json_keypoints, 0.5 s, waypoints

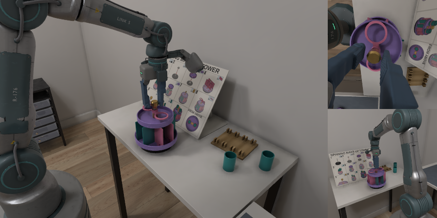R 505 10 979, 0 0 -100, 98 -20 0, 37. Base. Camera 98 -618 1370, 49 72 -49, 82 -57 -2
{"arm": {"points": [505.7, 10.0, 1098.5, 476.9, 15.8, 978.7, 533.3, 4.5, 978.4]}, "base": [0.0, 0.0, 0.000]}

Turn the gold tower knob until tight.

{"arm": {"points": [499.1, 25.9, 1098.5, 481.2, 3.9, 978.4, 516.4, 49.4, 978.6]}, "base": [0.1, 0.1, 0.000]}
